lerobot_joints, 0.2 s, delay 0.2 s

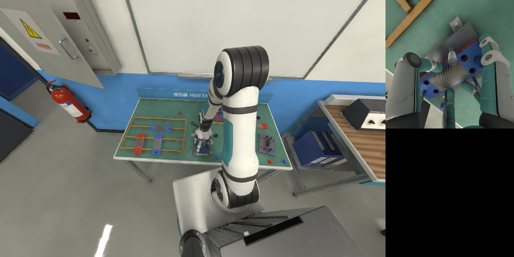R joints 4 26 134 3 20 103, 428 -23 43, 0 2 -100, -34 -94 -2, 54, tips 0 -36 138, 90 -29 145, 19 29 139, -18 30 139, -89 -29 145. Torso joints 692. Base. Camera 12 167 828, 56 -16 -82, -27 -96 0
{"j1.pos": 4.3, "j2.pos": 25.8, "j3.pos": 133.7, "j4.pos": 3.0, "j5.pos": 20.2, "j6.pos": 102.6, "grip.pos": 34, "thumb_x.pos": 0.0, "thumb_y.pos": -35.6, "thumb_z.pos": 138.0, "index_x.pos": 89.6, "index_y.pos": -28.8, "index_z.pos": 145.4, "middle_x.pos": 19.2, "middle_y.pos": 29.3, "middle_z.pos": 139.1, "ring_x.pos": -18.4, "ring_y.pos": 29.6, "ring_z.pos": 139.0, "little_x.pos": -89.1, "little_y.pos": -28.8, "little_z.pos": 145.1, "t1.pos": 692.4, "forward.pos": 0.0, "left.pos": 0.0, "turn_left.pos": 0.0}

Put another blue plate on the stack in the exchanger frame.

{"j1.pos": 4.3, "j2.pos": 25.9, "j3.pos": 133.7, "j4.pos": 3.1, "j5.pos": 20.1, "j6.pos": 102.7, "grip.pos": 40, "thumb_x.pos": 0.0, "thumb_y.pos": -39.9, "thumb_z.pos": 143.4, "index_x.pos": 89.5, "index_y.pos": -28.7, "index_z.pos": 145.4, "middle_x.pos": 22.7, "middle_y.pos": 33.6, "middle_z.pos": 145.5, "ring_x.pos": -22.0, "ring_y.pos": 33.9, "ring_z.pos": 145.5, "little_x.pos": -88.7, "little_y.pos": -28.7, "little_z.pos": 145.3, "t1.pos": 692.4, "forward.pos": 0.0, "left.pos": 0.0, "turn_left.pos": 0.0}
